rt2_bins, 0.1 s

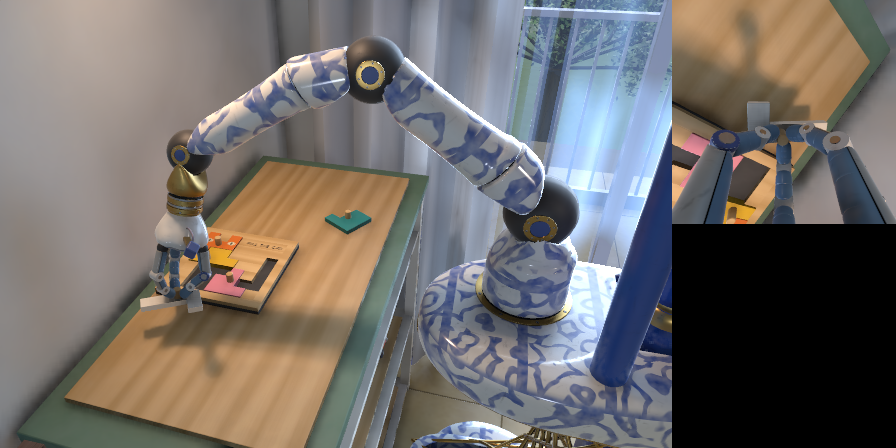R 652 137 86, 13 30 -94, 98 11 17, 10, tips 0 -15 145, 10 6 144, -11 6 144. Base. Camera 162 789 729, 23 -80 -56, -96 -27 -2

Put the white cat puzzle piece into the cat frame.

0 124 122 130 129 130 104 255 128 129 127 126 127 126 129 126 126 128 128 128
